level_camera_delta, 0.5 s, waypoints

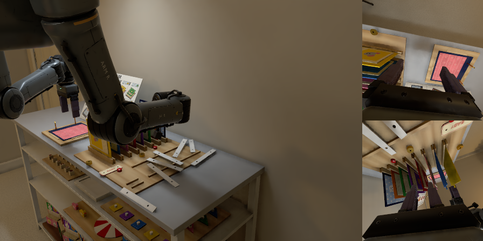R -161 393 1051, -50 60 63, -82 -9 -57, 28. L -485 388 1201, 0 100 0, -71 0 70, 94. Base. Camera 555, 0 34 94, 100 1 0

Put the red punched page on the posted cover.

R485506531517479500496 L500500500
